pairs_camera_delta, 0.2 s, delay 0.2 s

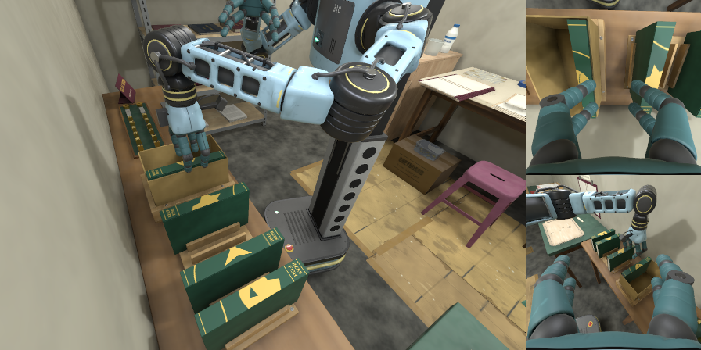R -32 -364 590, -9 92 -38, -100 -10 0, 112, tips 19 -66 131, 19 66 131, -19 66 131, -19 -66 131. L -162 -42 542, -6 74 67, 51 60 -62, 45, tips 19 31 131, 19 -31 131, -19 -31 131, -19 31 131. Base. Camera 556, 6 -73 -68

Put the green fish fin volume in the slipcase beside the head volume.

R: position x=+0 y=+1 z=-1 rotation rx=+0.2 ry=+0.0 rz=+0.1 | L: position x=+57 y=+69 z=-69 rotation rx=+0.0 ry=+0.2 rz=-0.2 grip=+1 thumb thumb_x=+0 thumb_y=+0 thumb_z=-1 index index_x=+0 index_y=-1 index_z=+0 middle middle_x=+0 middle_y=+0 middle_z=+0 ring ring_x=+0 ring_y=+1 ring_z=+0 | base forward=+0 left=+0 turn_left=+0.0
